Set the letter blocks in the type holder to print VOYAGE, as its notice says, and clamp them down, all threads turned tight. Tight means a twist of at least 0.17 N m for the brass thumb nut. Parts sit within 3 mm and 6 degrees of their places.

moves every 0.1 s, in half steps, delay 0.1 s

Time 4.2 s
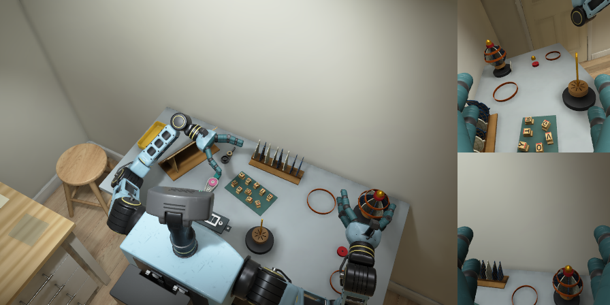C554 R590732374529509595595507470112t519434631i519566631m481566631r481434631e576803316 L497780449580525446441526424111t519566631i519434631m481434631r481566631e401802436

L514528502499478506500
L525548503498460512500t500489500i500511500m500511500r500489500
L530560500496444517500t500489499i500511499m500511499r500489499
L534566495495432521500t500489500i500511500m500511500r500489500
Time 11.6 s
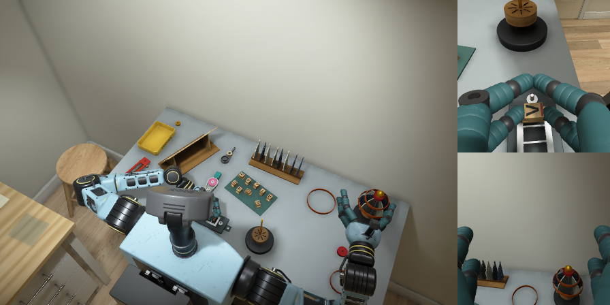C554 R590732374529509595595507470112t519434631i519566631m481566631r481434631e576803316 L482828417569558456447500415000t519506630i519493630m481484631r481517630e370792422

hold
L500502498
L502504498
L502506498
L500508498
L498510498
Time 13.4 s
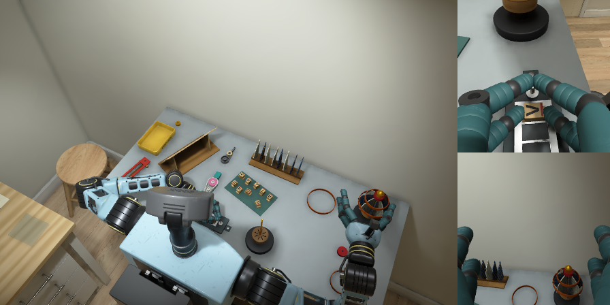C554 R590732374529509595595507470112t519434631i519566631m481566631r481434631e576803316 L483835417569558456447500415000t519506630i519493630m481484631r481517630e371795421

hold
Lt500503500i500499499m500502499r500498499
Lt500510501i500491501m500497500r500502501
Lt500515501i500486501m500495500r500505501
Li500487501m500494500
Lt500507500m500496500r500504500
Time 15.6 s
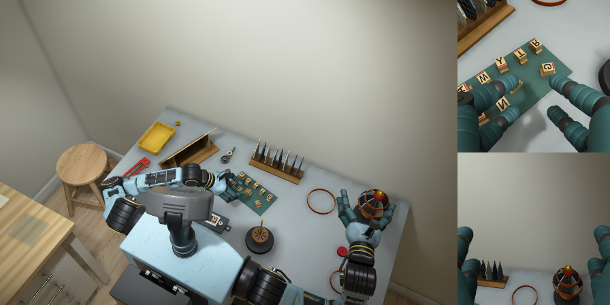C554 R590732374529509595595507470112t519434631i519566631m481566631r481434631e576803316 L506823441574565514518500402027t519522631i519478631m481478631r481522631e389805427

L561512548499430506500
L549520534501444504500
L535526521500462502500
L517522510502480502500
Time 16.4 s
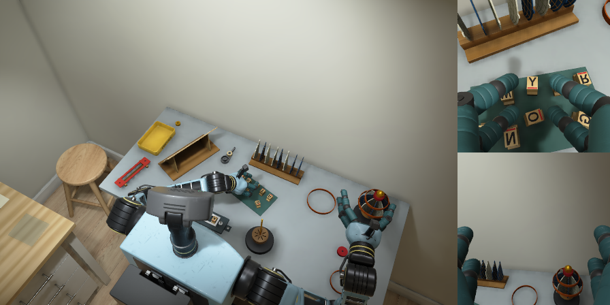C554 R590732374529509595595507470112t519434631i519566631m481566631r481434631e576803316 L518828451559568544559501419028t519522631i519478631m481478631r481522631e413816424

hold
L498516500
L498534500498500498500e489502495
L498546500
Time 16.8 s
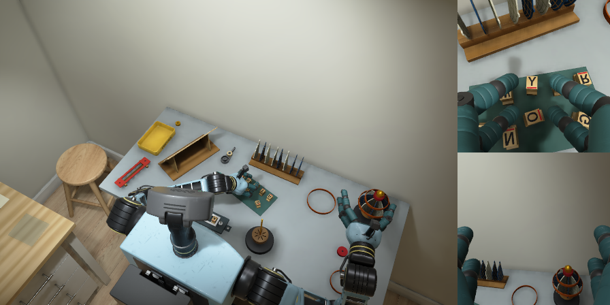C554 R591732374529509595595507470112t519434631i519566631m481566631r481434631e576803316 L518829451558568544560501420028t519522631i519478631m481478631r481522631e414817424

L496546501
L498532498
L498516498
hold
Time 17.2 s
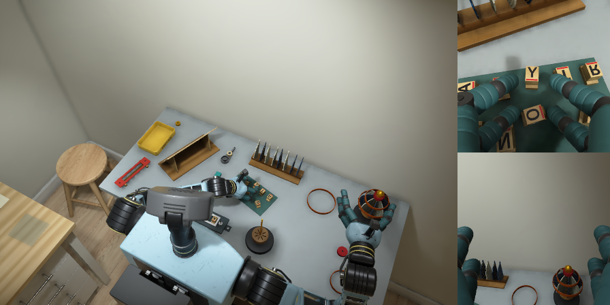C554 R591732374529509595595507470112t519434631i519566631m481566631r481434631e576803316 L518836451559568543560500420028t519522631i519478631m481478631r481522631e411818422

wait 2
Lt500495500i500506500m500505500r500495500
hold
Lt500495500i500506500m500505500r500495500
Lt500495500i500506500m500505500r500495500
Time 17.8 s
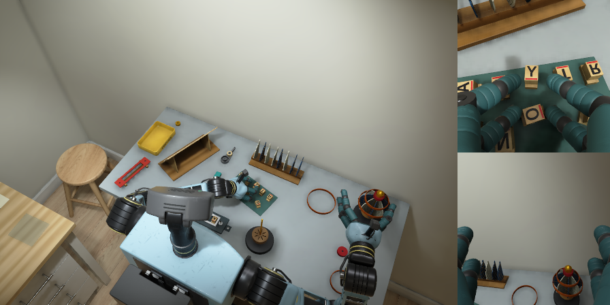C554 R591732374529509595595507470112t519434631i519566631m481566631r481434631e576803316 L518837451559568543560500420020t519518631i519481631m481481631r481519631e411818422

Lt500495500i500506500m500505500r500495500
Lt500495500i500506500m500500499r500499500
Lt500495500i500506500m500500499
Lt500495500i500506500r500500499
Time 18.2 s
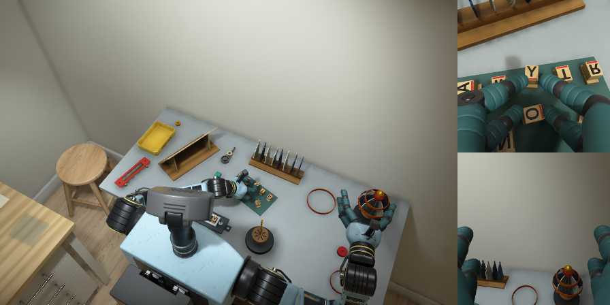C554 R591732374529509595595507470112t519434631i519566631m481566631r481434631e576803316 L518837451559568543560500420008t519513631i519488631m481482632r481517632e411818422

Lt500495500i500506500
Lt500495500m500501500
Lt500496498i500507496m500508498r500490497
Lt500490494i500517490m500519493r500479492
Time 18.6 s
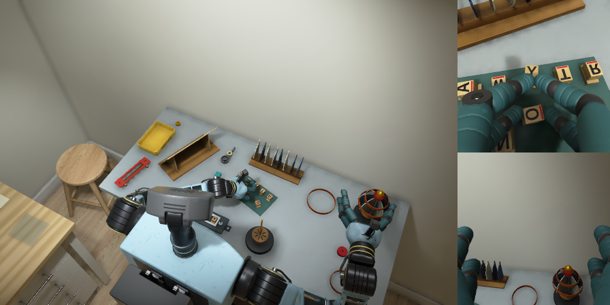C554 R591732374529509595595507470112t519434631i519566631m481566631r481434631e576803316 L518837451559568543560500420000t519507632i519493632m481482631r481518631e411818422

L498488500t500495496i500509494m500510496r500488496
L498470500t500499499i500503498m500504498r500496498
L494452497500502500500t500500499i500502499m500504499r500496499
L487442494500508500500i500502499
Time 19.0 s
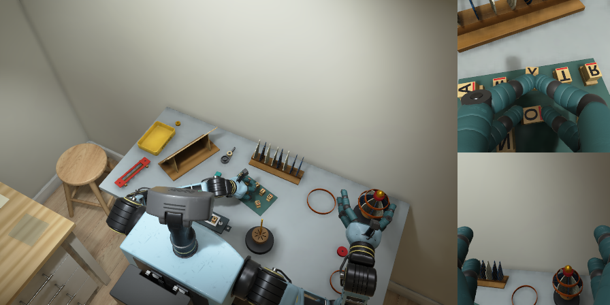C554 R591732374529509595595507470112t519434631i519566631m481566631r481434631e576803316 L518835451559568543560499420000t519507630i519495630m481482631r481515631e412818423

L472446486500520500500
L450456473500540500500t500499500e431466524
L432470459500558500500e396452523
L422480448500574500500
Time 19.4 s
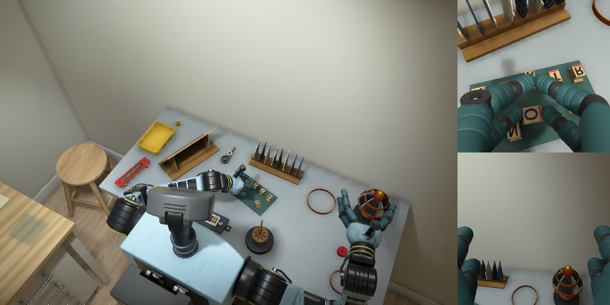C554 R591733374529509595595507470112t519434631i519566631m481566631r481434631e576804316 L514826449563568537551500414000t519508630i519494630m481482631r481515631e407814426

L419488443498580500500
L421492438498582500500t500497499i500503499
L422496436498584498500
L422500434498584498500
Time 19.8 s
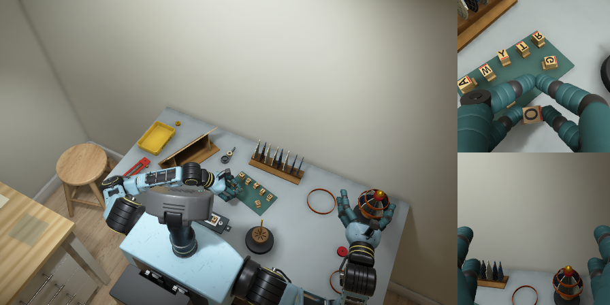C554 R590732374529509595595507470112t519434631i519566631m481566631r481434631e576804316 L501823439572569506508500400000t519508630i519494630m481482631r481515631e387803428

L422506430498582498500
L419512424498576498500
L428520429498564498500
L444528443498546500500
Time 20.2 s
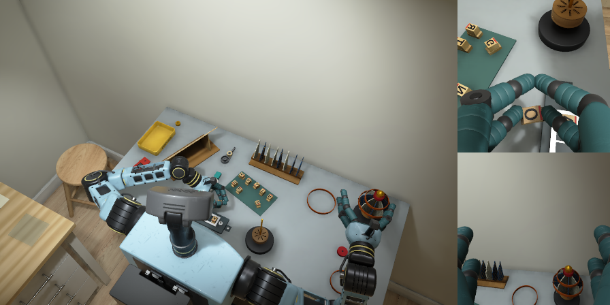C554 R590732374529509595595507470112t519434631i519566631m481566631r481434631e576804316 L487824426567568471460500408000t519507630i519494630m481482631r481515631e376793427

L465526465500528500500
L483518482
hold
hold
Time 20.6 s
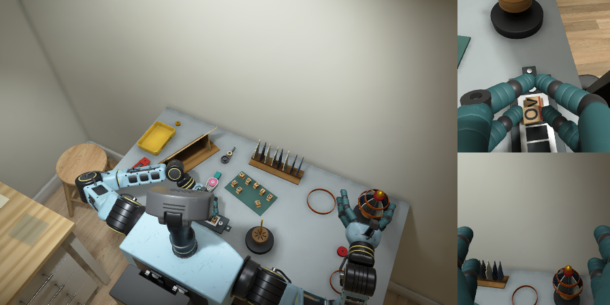C554 R590732374529509595595507470112t519434631i519566631m481566631r481434631e576803316 L480828418560568458442500419000t519507630i519494630m481482631r481515631e372791424

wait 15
L498500498
L497502496500502500500
L495504495500504500500
L497506496
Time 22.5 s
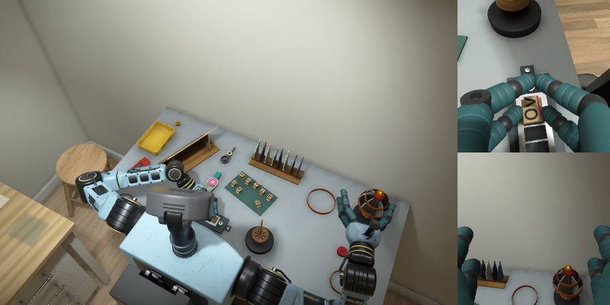C554 R590732374529509595595507470112t519434631i519566631m481566631r481434631e576803316 L479829418559568457441500419000t519507630i519494630m481482631r481515631e372792424

L498510498
L498512498
L498512498
L498510498
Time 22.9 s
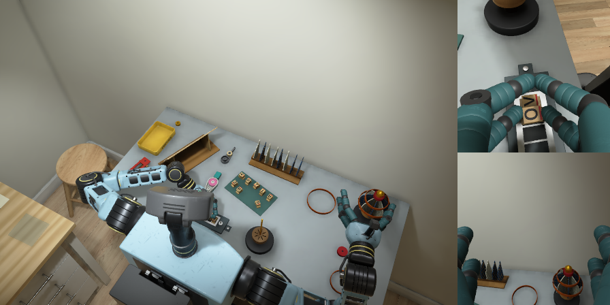C554 R590732374529509595595507470112t519434631i519566631m481566631r481434631e576803316 L479831418559568456440500420000t519507630i519494630m481482631r481515631e372792424

L498510498
L498512498
L500512498
L500512498
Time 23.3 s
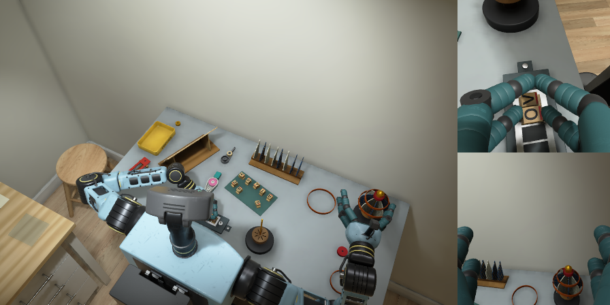C554 R590732374529509595595507470112t519434631i519566631m481566631r481434631e576803316 L479833418559568456440500420000t519507630i519494630m481482631r481515631e372793424

L500510498
L498510498
L498510498
hold
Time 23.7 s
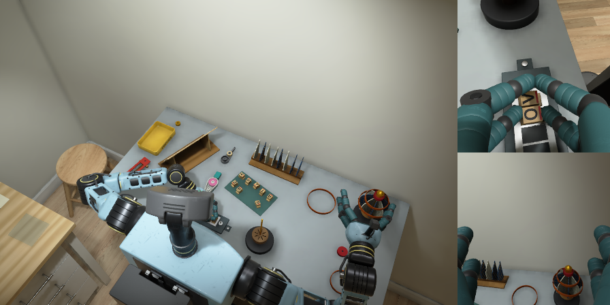C554 R590732374529509595595507470112t519434631i519566631m481566631r481434631e576803316 L479835417559568456440500420000t519507630i519494630m481482631r481515631e373794424

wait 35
Lt500498500
Lt500502500i500499500m500503499r500498499
Lt500509501i500491501m500499500r500503500
Lt500513501i500485501m500497500r500506500
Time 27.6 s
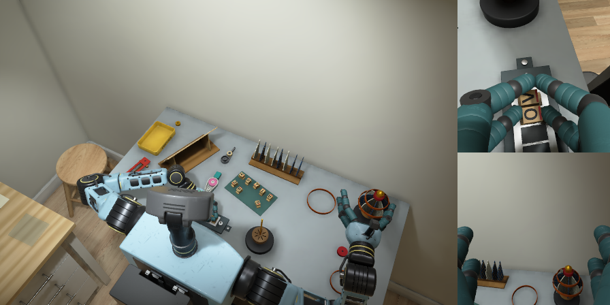C554 R590732374529509595595507470112t519434631i519566631m481566631r481434631e576803316 L479835417559568456440500420000t519509631i519493631m481482631r481515631e373794423

Lt500512500i500486500m500496500r500507500
Lt500507500r500505500
L498500500
Li500498500
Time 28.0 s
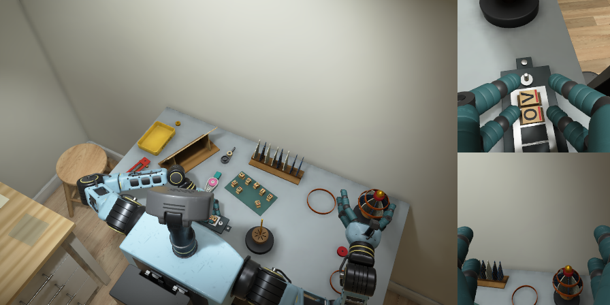C554 R590732374529509595595507470112t519434631i519566631m481566631r481434631e576803316 L479835417559568456440500420026t519521631i519479631m481478631r481522631e373794423

L498498500
L500482498
L500462498m500501500
L509446505
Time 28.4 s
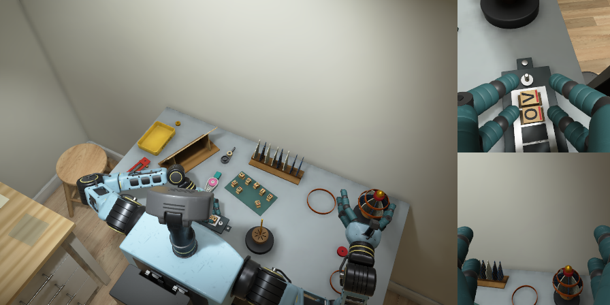C554 R590732374529509595595507470112t519434631i519566631m481566631r481434631e576803316 L479834418559568456440500420027t519522631i519478631m481477631r481522631e373794423

L520440513498502498500
L545436534497504496500
L570436555495508495500
L593440574495510493500
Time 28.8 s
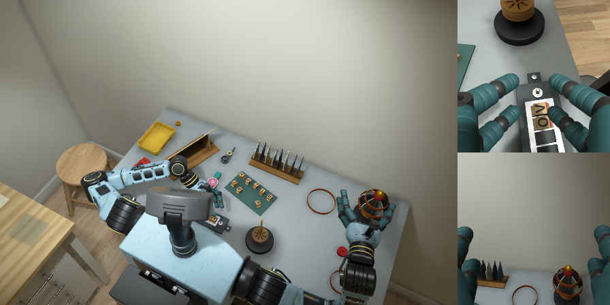C554 R590732374529509595595507470112t519434631i519566631m481566631r481434631e576803316 L484823421559567455439500421027t519522631i519478631m481478631r481522631e376794427

L605450584493512493500
L609462590493512491500
L612474592495512491500
L612492593495510491500
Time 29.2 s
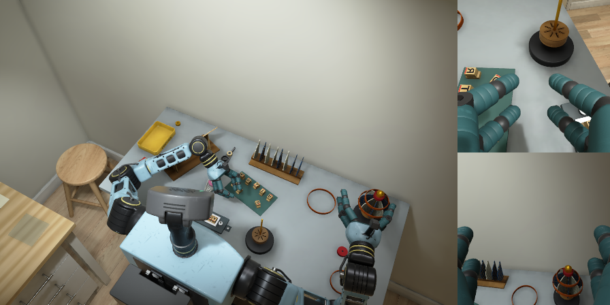C554 R591732374529509595595507470112t519434631i519566631m481566631r481434631e576803316 L502815436558562447433498426027t519522631i519478631m481478631r481522631e399800436

L610510594495510493500
L594540582497508494500
L576564566499504494500
L546574542
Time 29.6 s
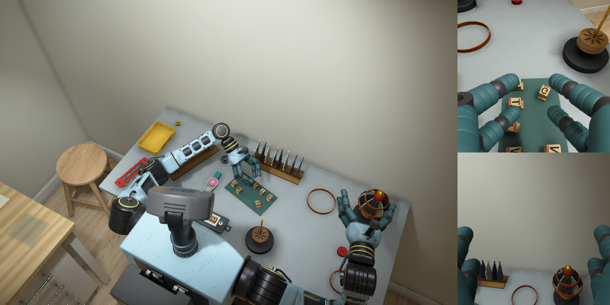C554 R591733374529509595595507470112t519434631i519566631m481566631r481434631e576803316 L521817452556557440428498431027t519522631i519478631m481478631r481522631e425796441

L523568523502498498500
L505544509
hold
L496508501
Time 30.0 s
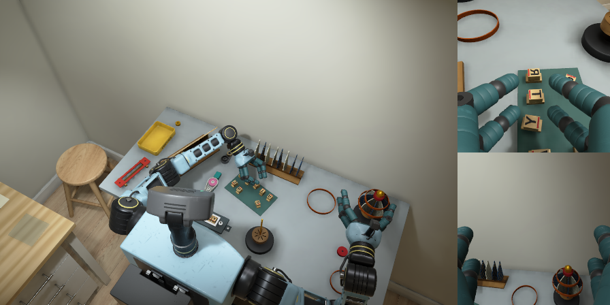C554 R591732374529509595595507470112t519434631i519566631m481566631r481434631e576803316 L526828456557556440428499431027t519522631i519478631m481478631r481522631e436795439

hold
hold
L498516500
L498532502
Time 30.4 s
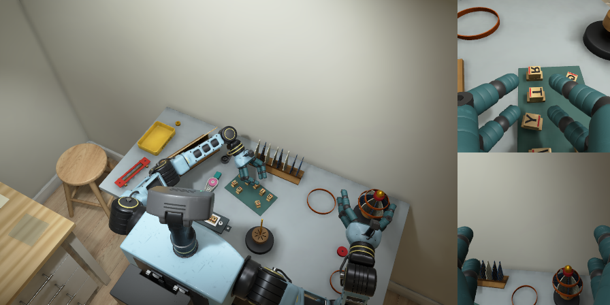C554 R591732374529509595595507470112t519434631i519566631m481566631r481434631e576803316 L526828456557557441428500431027t519522631i519478631m481478631r481522631e436795439

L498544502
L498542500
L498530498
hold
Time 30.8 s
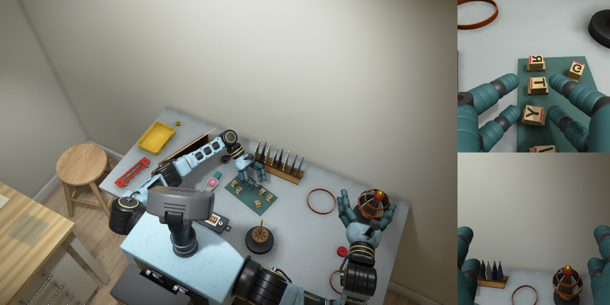C554 R591733374529509595595507470112t519434631i519566631m481566631r481434631e576803316 L526836457557557441428500431027t519522631i519478631m481478631r481522631e438796438

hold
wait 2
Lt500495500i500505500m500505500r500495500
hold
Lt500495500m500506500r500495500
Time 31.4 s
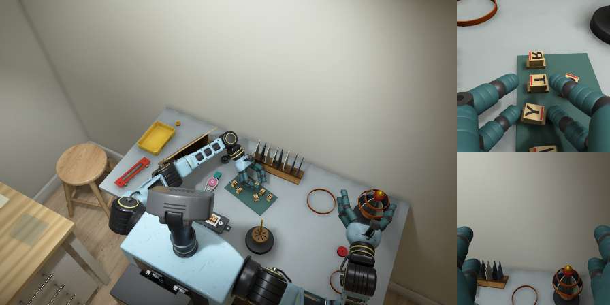C554 R591732374529509595595507470112t519434631i519566631m481566631r481434631e576803316 L526837457557557441428500430025t519521631i519479631m481479631r481522631e439797437

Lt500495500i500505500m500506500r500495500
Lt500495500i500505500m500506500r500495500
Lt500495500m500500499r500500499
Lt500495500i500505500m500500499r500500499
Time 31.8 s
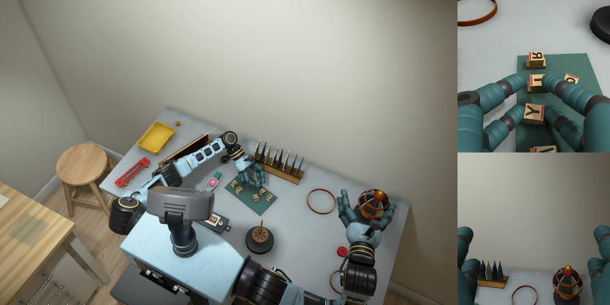C554 R591732374529509595595507470112t519434631i519566631m481566631r481434631e576803316 L526837457557557441428500430013t519514631i519485631m481484632r481517632e439797437

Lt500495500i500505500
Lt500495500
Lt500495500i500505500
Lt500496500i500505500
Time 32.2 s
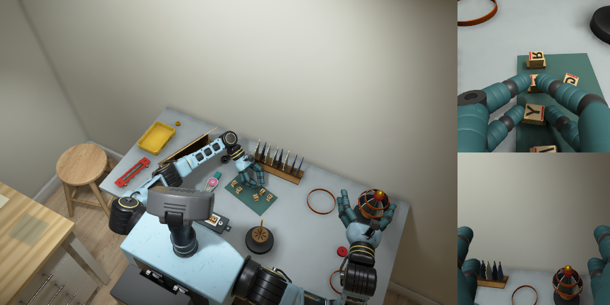C554 R591732374529509595595507470112t519434631i519566631m481566631r481434631e576803316 L526837457557557441428500430001t519508631i519490631m481483631r481518631e439797437

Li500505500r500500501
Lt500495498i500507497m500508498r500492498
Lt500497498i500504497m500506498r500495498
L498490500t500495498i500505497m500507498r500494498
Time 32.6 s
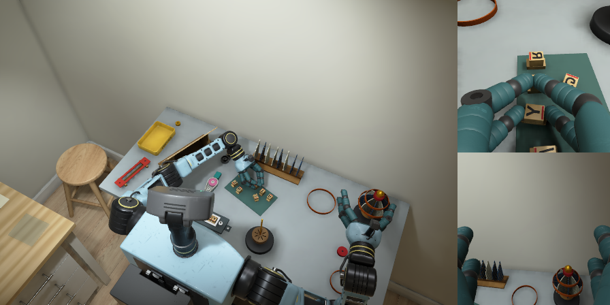C554 R591732374529509595595507470112t519434631i519566631m481566631r481434631e576803316 L526837457557557441428500430000t519506632i519493632m481484631r481518631e439797437

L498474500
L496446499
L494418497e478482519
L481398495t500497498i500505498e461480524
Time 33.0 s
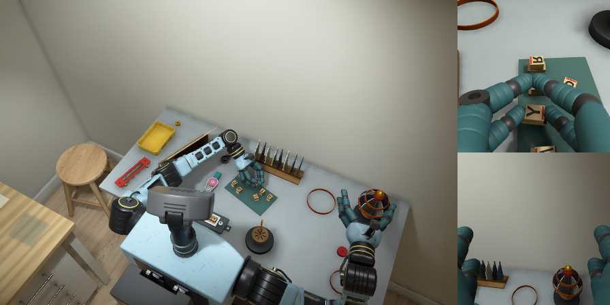C554 R591732374529509595595507470112t519434631i519566631m481566631r481434631e576803316 L526833457557557441428500430000t519505631i519492631m481485631r481518631e438796438

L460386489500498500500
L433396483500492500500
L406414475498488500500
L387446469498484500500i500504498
